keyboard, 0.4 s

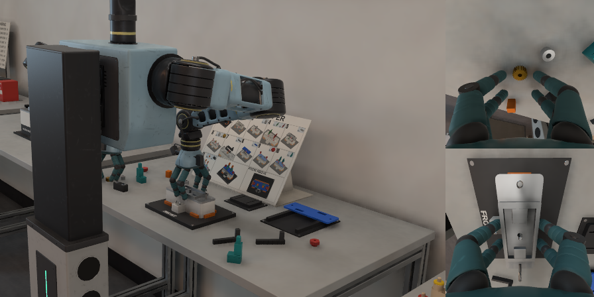R -80 537 1575, 1 100 0, 73 0 68, 52, tips 19 -34 131, 19 34 131, -19 34 131, -19 -34 131. L -385 581 1838, -6 98 -20, 95 0 -30, 41, tips 18 28 131, 19 -28 131, -19 -28 131, -19 29 132. Base. Camera 1422, 1 25 97, 100 -4 0

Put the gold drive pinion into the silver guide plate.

R> x15 thumb 0 -2 2 index 0 4 1 middle 0 4 1 ring 0 -5 2 L> f1 x4 thumb 0 -6 0 index 0 6 0 middle 0 6 0 ring 0 -7 0
